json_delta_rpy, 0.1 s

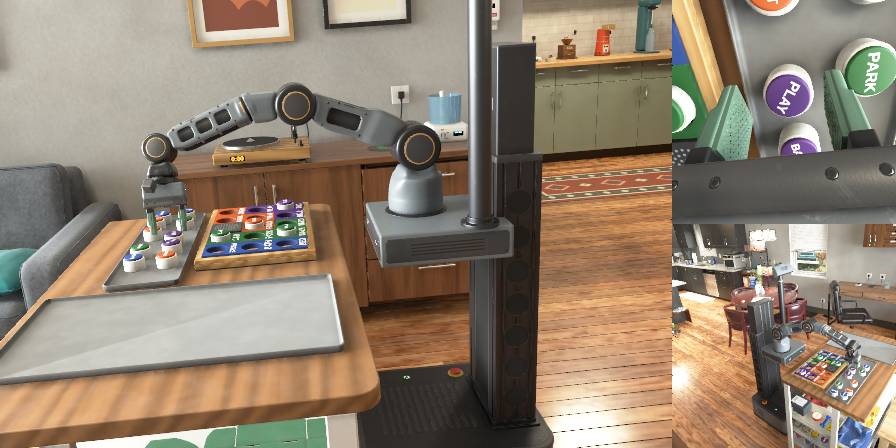R 670 98 871, -3 31 -95, 100 8 0, 58. Base. Camera 337 1562 1291, -4 -96 -29, -100 6 -7

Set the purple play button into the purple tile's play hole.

{"arm": {"position": {"x": 0.0, "y": 0.0, "z": -6.0}}}
